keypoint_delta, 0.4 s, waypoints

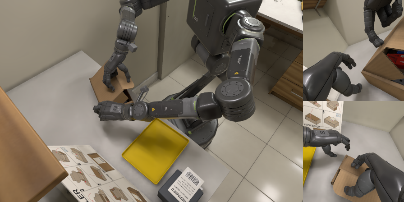R -131 678 582, 24 94 -22, -89 13 -44, 61, tips 15 10 125, 24 85 126, 6 85 125, -10 41 63, -21 40 57. L -182 738 463, -38 90 21, 90 41 -16, 51, tips 15 -14 124, 24 -80 125, 6 -80 125, -10 -40 66, -22 -39 60. Base. Camera 1664, 1 81 58, 100 -1 0

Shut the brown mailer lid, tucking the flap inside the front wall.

R500500500496501498504500502i500500500m500498500r500500500l500500500 L462518517526504464529521497t501500500i501500500m500499500r500501500l500500500 B500500500
